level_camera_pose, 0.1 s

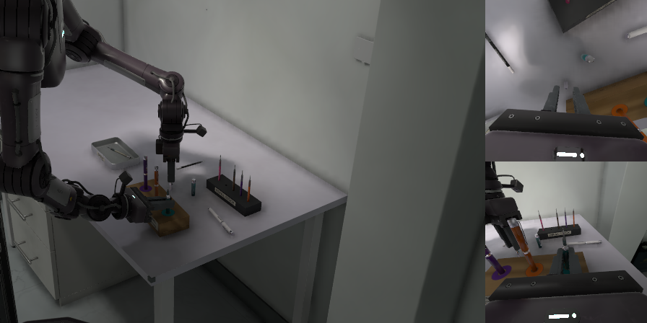R -146 923 1420, 82 21 53, 54 0 -84, 9. L -156 945 1602, 0 100 0, 9 0 -100, 26. Base. Camera 998, 3 48 87, 100 -6 0
R464731605582521553554500416009 L461736651500600500509500400026 B500500500

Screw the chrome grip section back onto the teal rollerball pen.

R464731605582521553554500416000 L461739650
